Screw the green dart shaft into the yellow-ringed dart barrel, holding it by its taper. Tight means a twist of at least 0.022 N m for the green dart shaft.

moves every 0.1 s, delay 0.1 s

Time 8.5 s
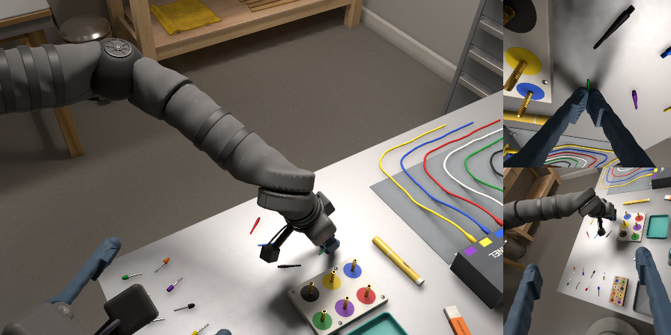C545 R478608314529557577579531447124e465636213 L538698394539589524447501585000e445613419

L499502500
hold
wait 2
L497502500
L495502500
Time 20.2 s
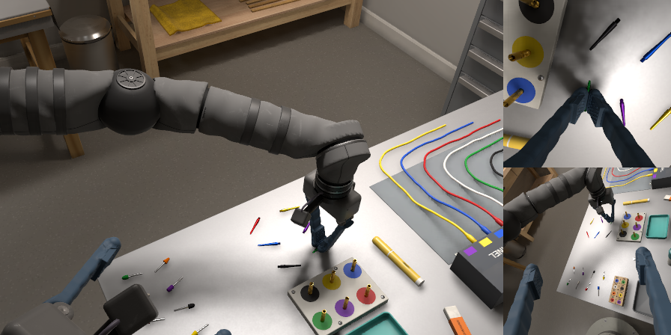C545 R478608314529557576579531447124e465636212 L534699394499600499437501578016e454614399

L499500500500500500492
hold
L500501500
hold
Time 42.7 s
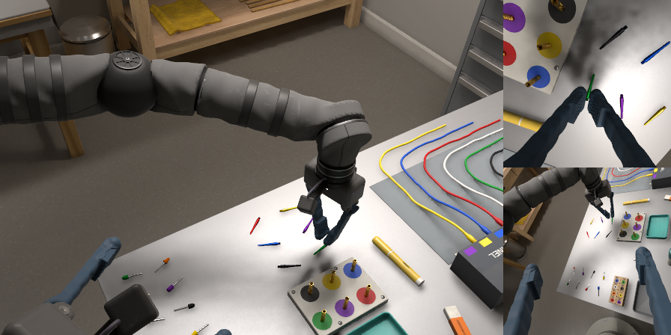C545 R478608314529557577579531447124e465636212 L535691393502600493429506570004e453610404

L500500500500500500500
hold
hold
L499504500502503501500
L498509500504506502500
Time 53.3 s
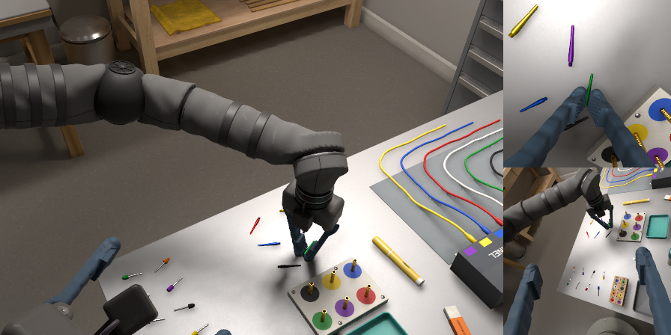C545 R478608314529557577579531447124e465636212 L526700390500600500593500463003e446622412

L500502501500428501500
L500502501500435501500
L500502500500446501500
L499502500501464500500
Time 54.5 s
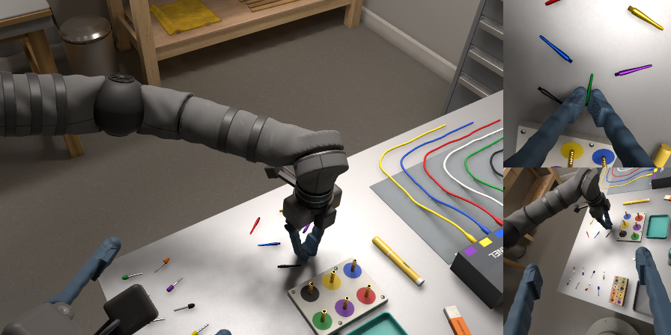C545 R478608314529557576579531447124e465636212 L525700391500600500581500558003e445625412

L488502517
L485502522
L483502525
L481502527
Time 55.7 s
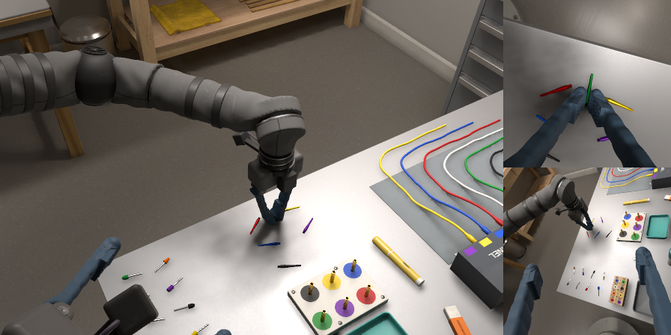C545 R478608314529557577579531447124e464636212 L509700415499600500582500557003e429625434

L486501521500505500500
L489501517500505500500
L492501513500505500500
L494501509
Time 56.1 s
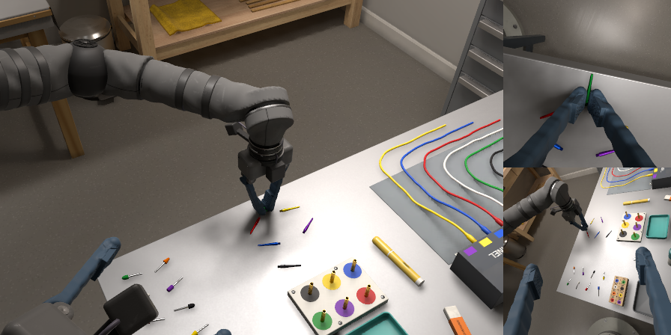C545 R478608314529557577579531447124e465636212 L505700420500600500585500553003e425625438

hold
hold
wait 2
L498501503
L497501505
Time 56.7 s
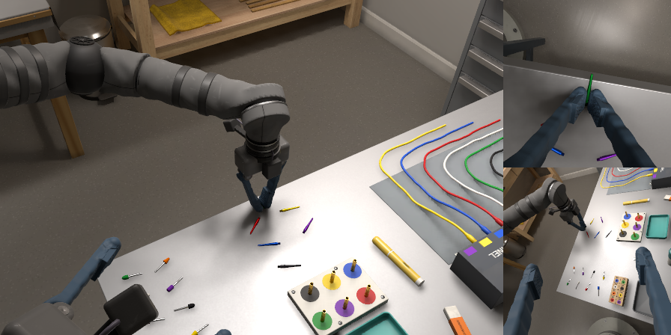C545 R478608314529557576579531447124e465636212 L505700421500600500586500551003e424625439

L496501507500501500500
L496501507500501500503
L497500506
L498499503499500500500
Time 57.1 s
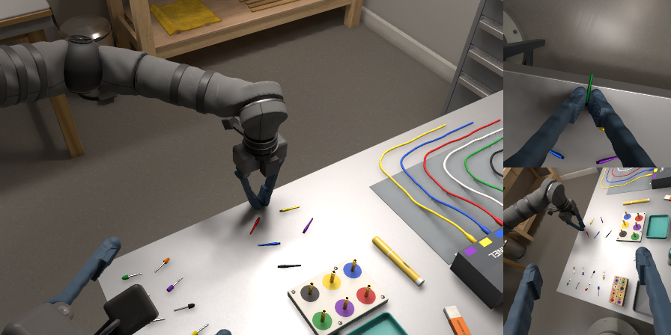C545 R478608314529557576579531447124e465636212 L503700423500600500586500551003e422625440

L499499501497500499500
L500498501493500496500
L500498502487500493500
L499497502482500490500
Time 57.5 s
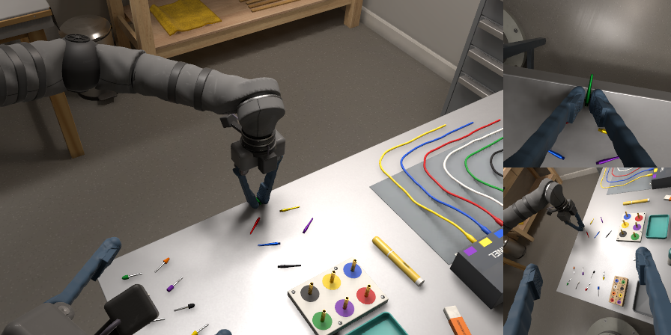C545 R478608314529557577579531447124e465636212 L503700423502600496586500551008e419625442

L499497503479500488500
L499497504478499486500
L499497504477499486500
L498498504477499486500
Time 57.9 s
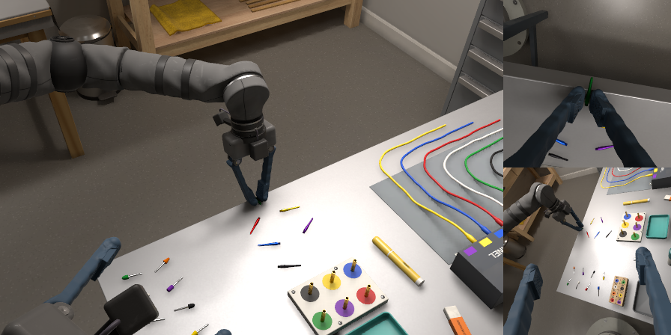C545 R478608314529557577579531447124e464636212 L503699424516594471586501551008e409630447

L498499504478500486500
L498499504480500487500
L499500503483500489500
L500500502487499492500
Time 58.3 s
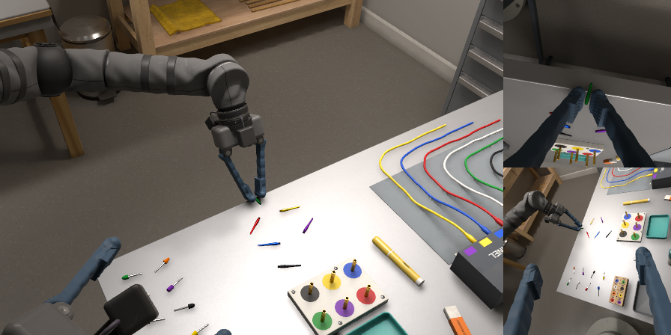C545 R478608314529557577579531447124e464636212 L502698425527584452586501550008e401635448

L500501502492499495500
hold
hold
L500500500
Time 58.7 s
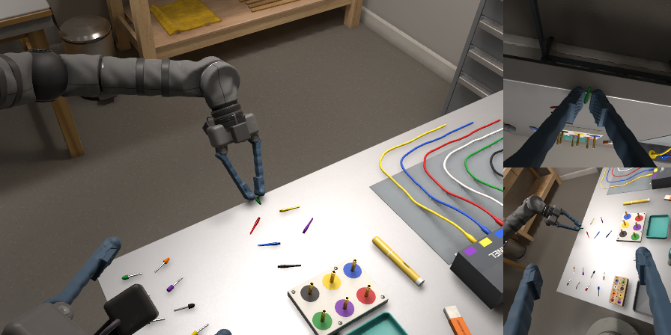C545 R478608314529557577579531447124e465636212 L502699426532577445586501551008e399636448

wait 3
L499501500500500500503
L499501500500500500503
L499501500500500500503
L500501500500500500503
L500501500500500500496
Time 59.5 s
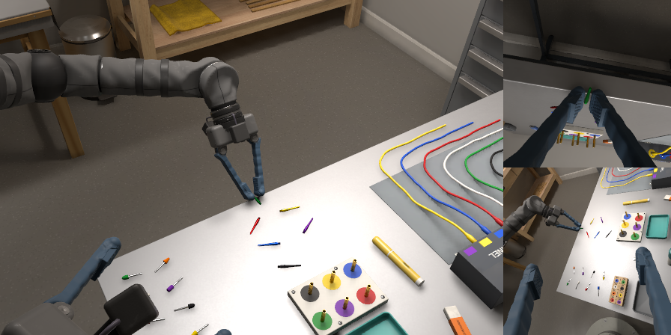C545 R478608314529557576579531447124e465636212 L502699426532577445586501551011e399636448

hold
hold
hold
L500500500500500500497
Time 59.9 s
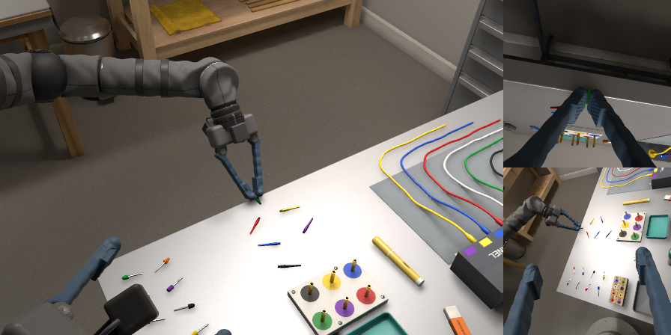C545 R478608314529557576579531447124e465636212 L502699426532577445586501551002e399636448

hold
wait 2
L500498500
L500495499
L502489497
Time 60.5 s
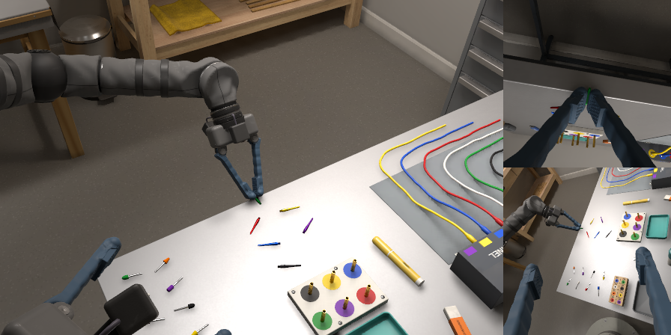C545 R478608314529557576579531447124e465636212 L502699426532577445586501551002e399636448

L504485494500501499500
L506485492501503497500
L506487491503507493500
L507488489505511489500e499502499
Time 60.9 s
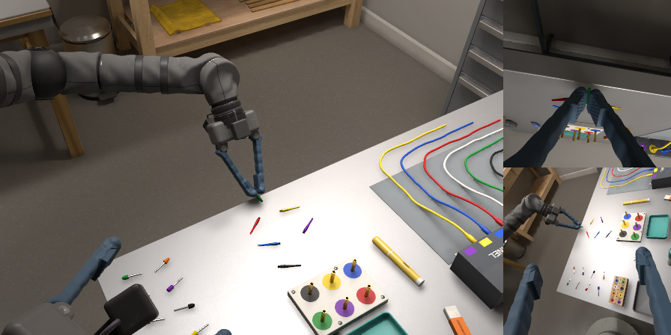C545 R478608314529557576579531447124e465636212 L503694424533577445587499549002e399635449

L508488487507514486500
L509487485509515484500
L510486484510516484500
L511486483510516483500
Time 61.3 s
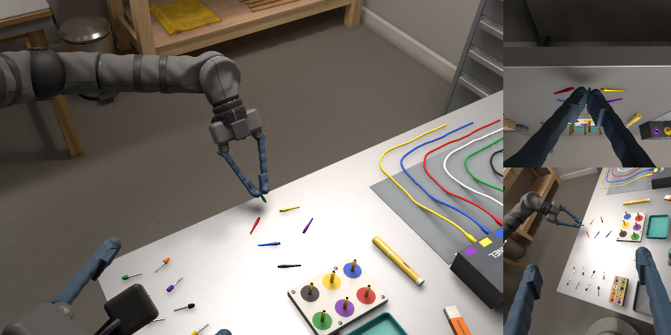C545 R478608314529557576579531447124e465636212 L505691420536576446592482535002e399636449

L512486482510517483500
L512487481510517483500
L512487481510516483500
L513488480510516484500
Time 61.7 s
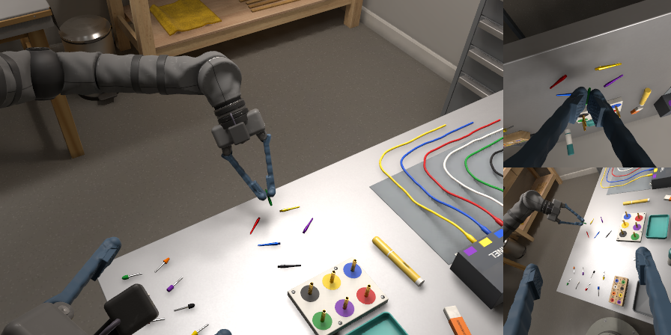C545 R478608314529557576579531447124e465636212 L510686413541575447591459512002e399636449

L513488480511516484500
L514488479511516484500
L513488479512516484500
L514489479512516484500
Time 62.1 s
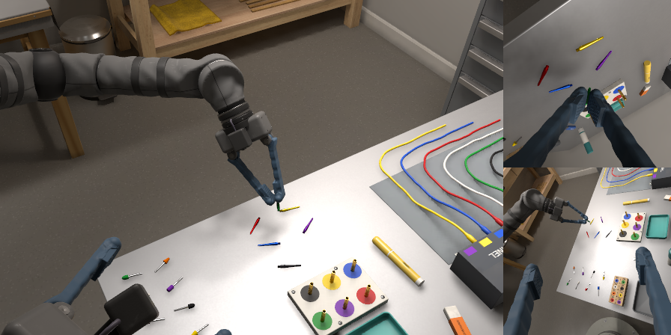C545 R478608314529557576579531447124e465636212 L513682408544574449584445494002e401636448

L514489478512516484500
L515490478512515484500
L514491478512515484500
L514492478513515484500
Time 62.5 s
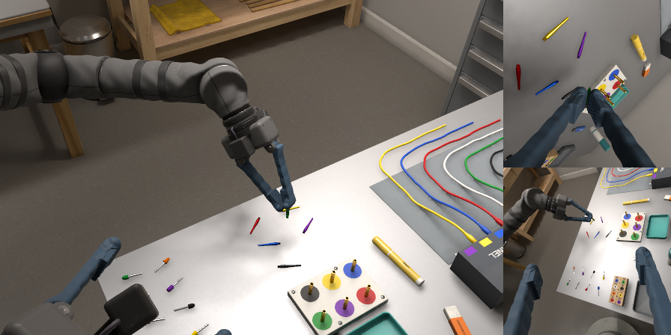C545 R478608314529557576579531447124e465636212 L518679401548572450570434472002e404636446

L514492478513515484500
L514492478513515484500
L514493478513515484500
L514493479514515485500
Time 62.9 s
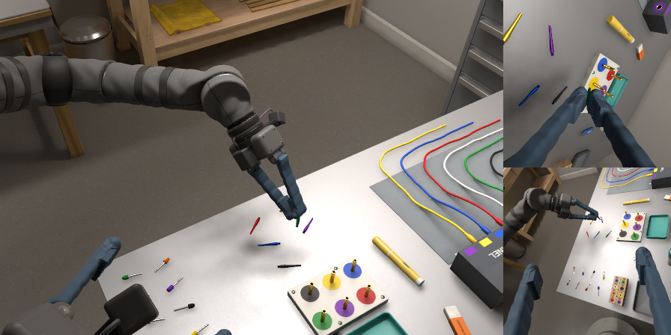C545 R478608314529557576579531447124e465636212 L523676393553570452548429449002e407636444

L513494479514515485500
L513495480515515485500
L513496481515515485500
L513497481515514485500
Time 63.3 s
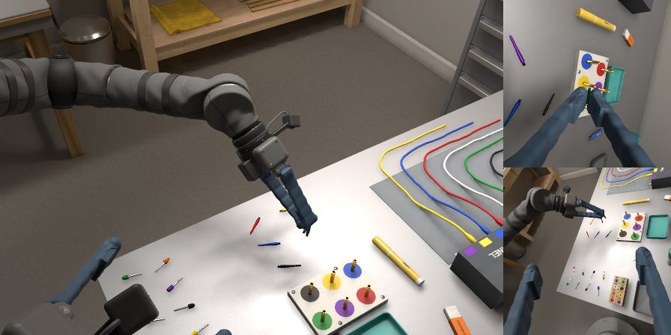C545 R478608314529557576579531447124e465636212 L527674386557568454527432431002e411636442

L512498481515514485500
L511499483515514485500
L510500483515514486500
L510500484516514486500
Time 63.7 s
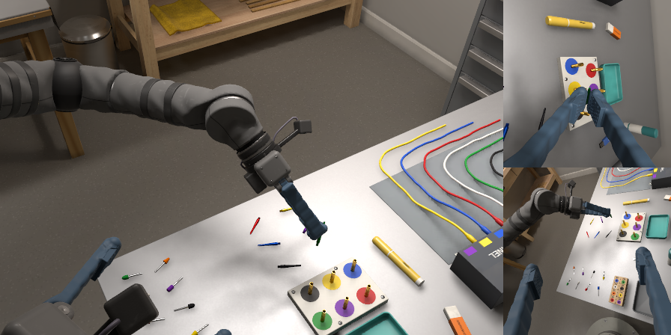C545 R478608314529557576579531447124e465636212 L530674381560566456507441420002e414637440

L509501485516514486500
L509503487516514486500
L508504488517514486500
L507505489517513486500
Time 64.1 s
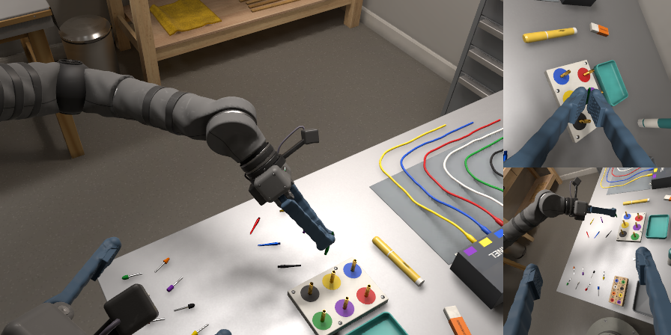C545 R478608314529557576579531447124e465636212 L534675376564564458483459411002e416637439

L506505491517513486500
L505507492517513487500
L505508494517513487500
L504508495516512488500
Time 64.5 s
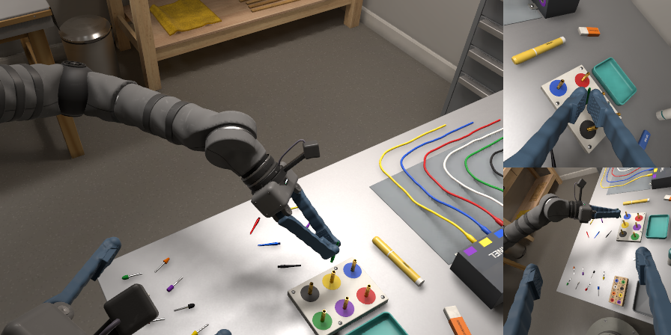C545 R478608314529557576579531447124e465636212 L535677374567562460467477408002e417637438

L502508497514510490500
L501507498511508492500
L500505499509506494500
L500504500
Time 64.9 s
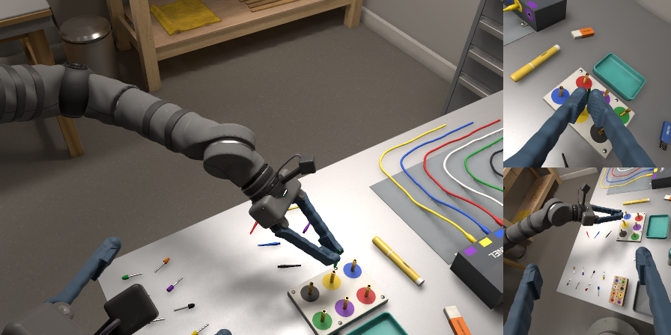C545 R478608314529557576579531447124e465636212 L536679372570560462455497411002e417637438

L500502500503502498500
hold
hold
hold
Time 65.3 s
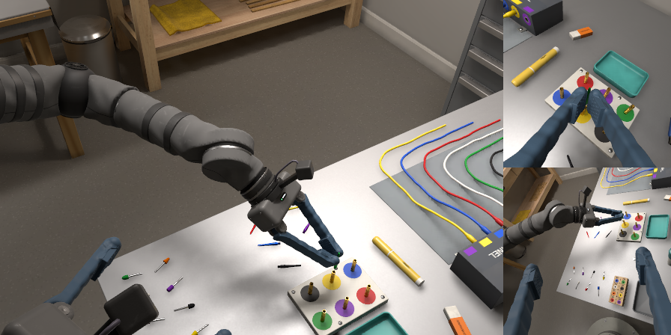C545 R478608314529557576579531447124e465636212 L536680372571560463453500412002e417637438

L499502500500500499500
L499504500501500497500
L499506500501500496500
L499506501
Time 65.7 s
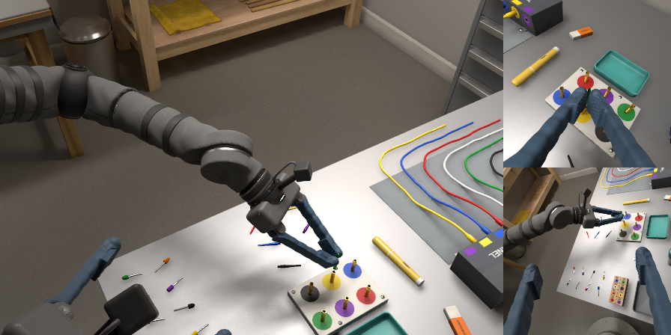C545 R478608314529557576579531447124e465636212 L536681372572558463453502412002e416638438

L500505501
L500503500500500499500
L500501500
hold
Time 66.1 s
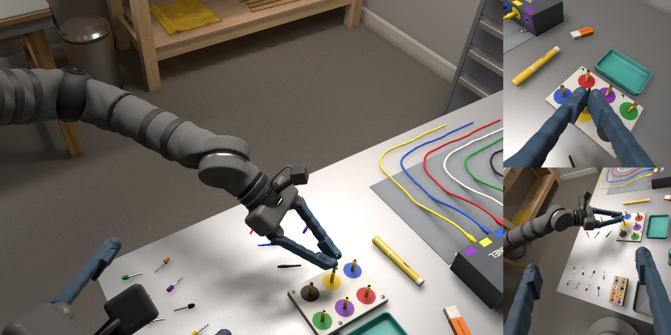C545 R478608314529557576579531447124e465636212 L536682373573557463453503412002e415639437

hold
L500501500
hold
L500502500
L500502499
L500502499
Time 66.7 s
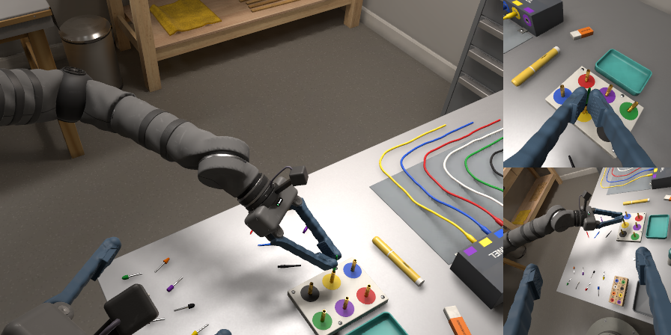C545 R478608314529557576579531447124e465636212 L536682373573557463453503412002e415640437

L500502500
L500502500
L500502500
hold
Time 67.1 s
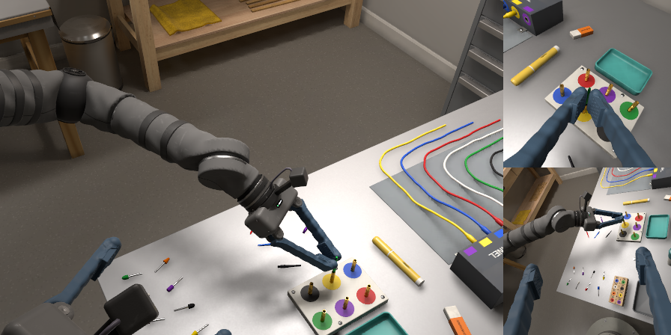C545 R478608314529557576579531447124e465636212 L536683373573557463453503412002e415640437

hold
hold
L500501500
hold
hold
L500502500
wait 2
L500501500500500500512
L500500500
hold
L500500500501500501500
